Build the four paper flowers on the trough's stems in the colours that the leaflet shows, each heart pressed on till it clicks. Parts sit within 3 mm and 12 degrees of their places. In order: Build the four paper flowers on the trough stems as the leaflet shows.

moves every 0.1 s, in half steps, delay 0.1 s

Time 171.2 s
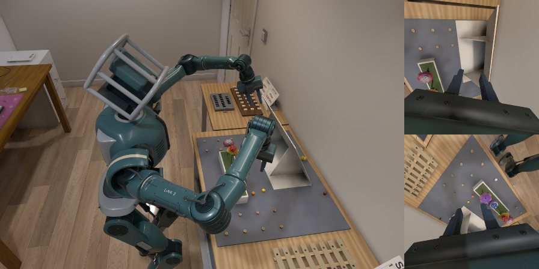C540 R549676410507599515410500544042e504642341 L568674511540591495591459490037e485644554

R518494407503538497500 L581518436499468487500
R518494407503538497500e456510456 L568526452500476489500
R518494407503538497500 L547530473501486494500
R515494408504536495500 L526524492
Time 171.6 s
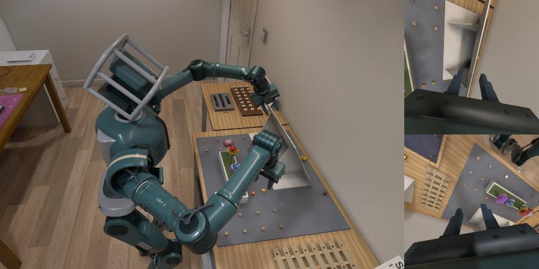C540 R553675390513598515425500566042e495645331 L584677497548588505587452511037e497643537

R515496408502536495500 L513518501
R518496407502538496500 L504510502500500500500
R518496405502538496500 L502504501
R518496407502538495500
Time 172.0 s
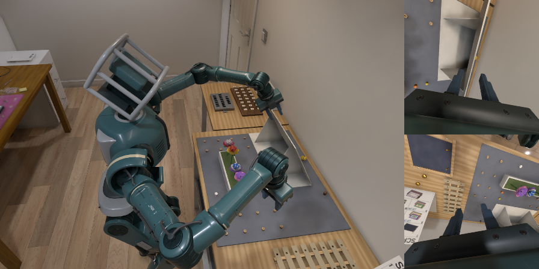C540 R556674370520597513445500584042e487649324 L588681496549587507586451513037e499645534

R518496407502536495500
R517496409502536495500
R518498412500536496500
R514498425500530496500
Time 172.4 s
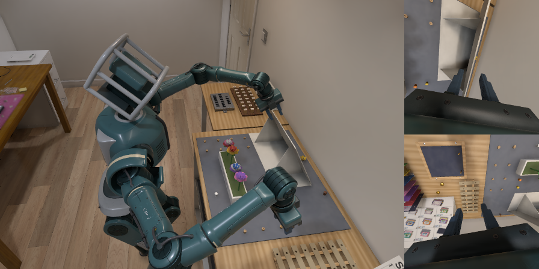C540 R560673351526596509470499595042e482652320 L588681496549587507586451513037e499645534

R510498448500522496500
R507498470499512497500
R503500488
hold
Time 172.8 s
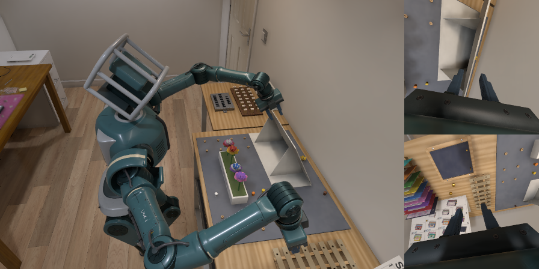C540 R562673339530595504485500599042e480653319 L588681496549587507586451513037e499645534

R499500502500500500500
hold
L504512500500500500493
R500500500 L513530501
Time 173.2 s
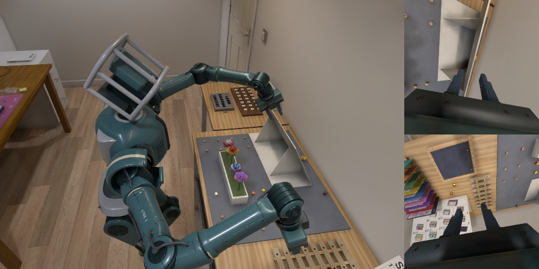C540 R562673339530595504486500599042e480653319 L588681496549587507586451513037e499645534

L523546504500500500486
L529552504
L524546504500500500494
L518534504
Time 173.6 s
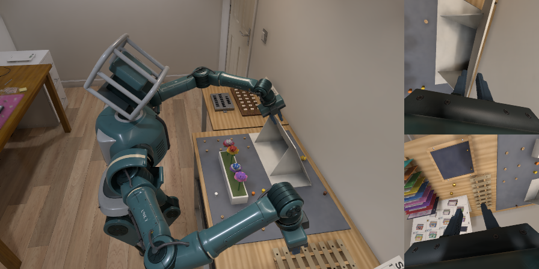C540 R562673339530595504486500599042e480653319 L592689497549587507586451513021e501649532

L511520500
hold
hold
L499498502501500498484
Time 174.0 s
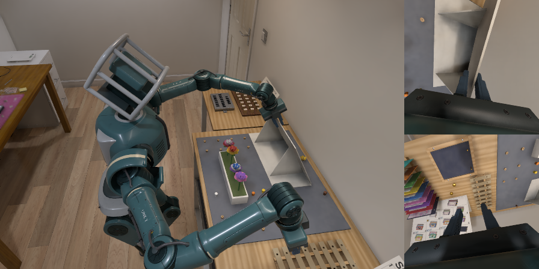C540 R562673339530595504486500599042e480653319 L595694497549587507586451513015e502651530

hold
hold
hold
hold
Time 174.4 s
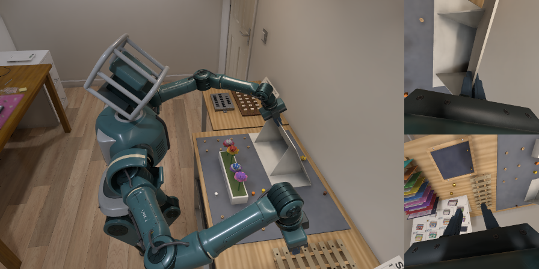C540 R562673339530595504486500599042e480653319 L595693497549587507586450513002e502651531

hold
L500498500
L500494500
L500488500
L501484498500500500500
L501486498
L500490500
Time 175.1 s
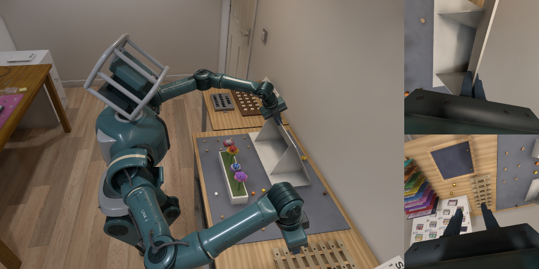C540 R562673339530595504486500599042e480653319 L595692497548587507586451513002e502651530

hold
hold
L500498500501500498500
L500498504
L500498511501502498500
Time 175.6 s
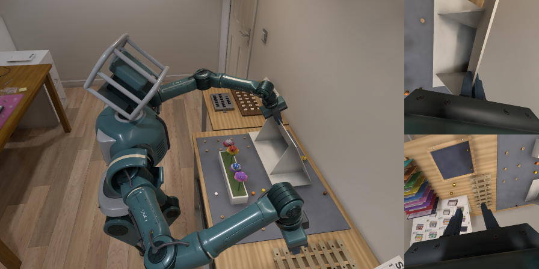C540 R562673339530595504486500599042e480653319 L595691497549587507586451513002e502650530

L497498525501506498500
L495496540499510497500
L492496556500512500500
L490496566500514500500
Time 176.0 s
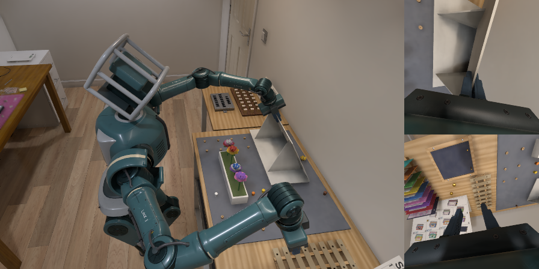C540 R562673339530595504486500599042e480653319 L594691502550587505586450509002e500651534

L492496571501516498500
L491496573501518498500
L491496575500516500500
L491498575500516500500
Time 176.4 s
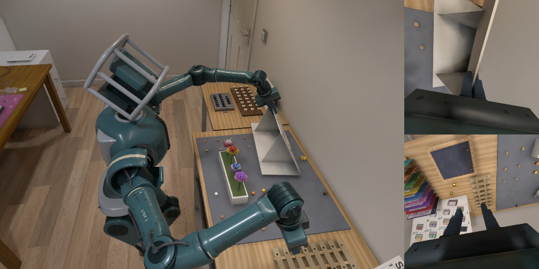C540 R562673339530595504486500599042e480653319 L593690517550587499587450499002e495652544

L493500569501514498500
L494502563501512498500
L495504546501510498500
L497508527
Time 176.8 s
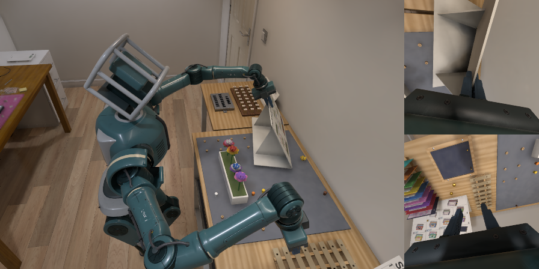C540 R562673339530595504486500599042e480653319 L591691532549587493586450488002e491655550

L498510510501502498500
L499508502
L500506500
hold
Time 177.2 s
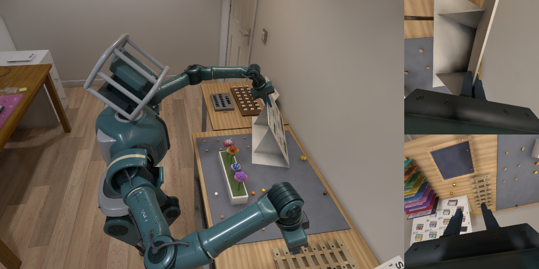C540 R562673339530595504486500599042e480653319 L591693535549587492586450487002e490656552

L500500500500500500500
hold
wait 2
L500502500500502500515
hold
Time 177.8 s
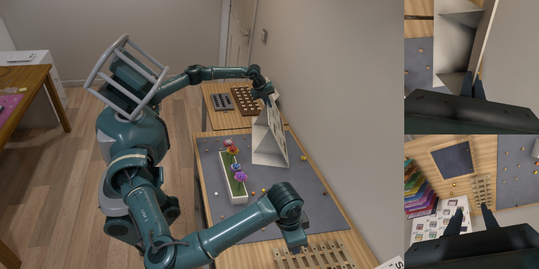C540 R562673339530595504486500599042e480653319 L591693535549587492586450487002e490656552

hold
hold
hold
hold
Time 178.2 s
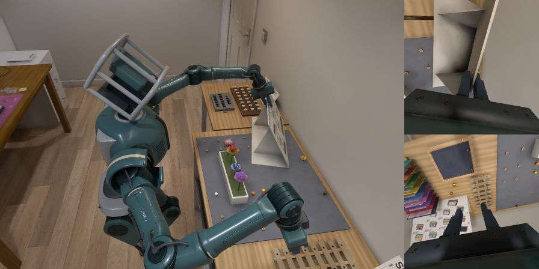C540 R562673339530595504486500599042e480653319 L591694535549587492586450486014e490656552

L499498502500500500512
L493488501
L486472502
L474452504
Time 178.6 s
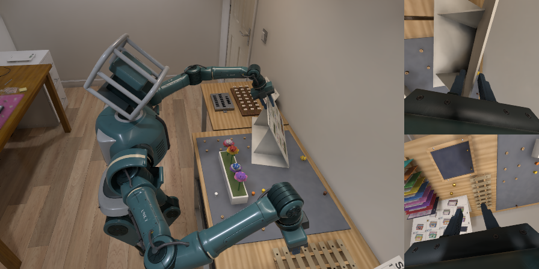C540 R562673339530595504486500599042e480653319 L590693535549587492586450486029e490656552

L465440504
L464438506
L469448506
L480466504
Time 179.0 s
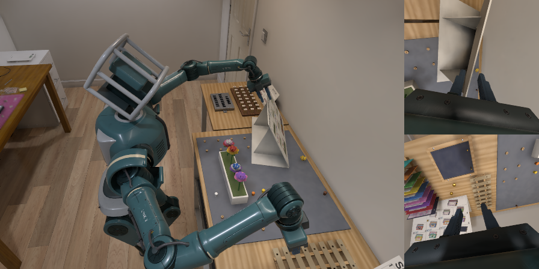C540 R562673339530595504486500599042e480653319 L584682536549587492585450486029e485652556

L490480502
hold
L498498499
hold
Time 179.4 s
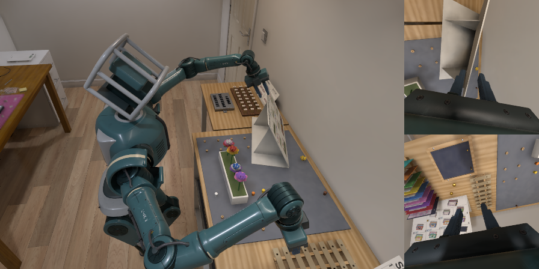C540 R562673339530595504486500599042e480653319 L581676536549587492586450486029e483650557

hold
hold
B499500505
B499500513
B500500523
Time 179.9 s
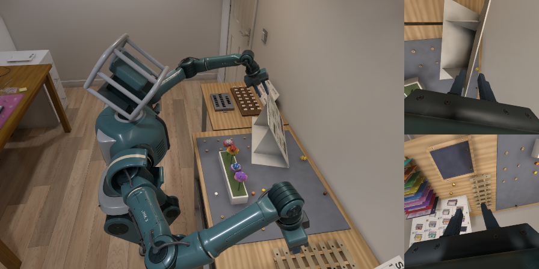C540 R562673339530595504486500599042e480653320 L581677537549587492586450486029e483650557

B501500532
B500500541
B500500549
B500500557
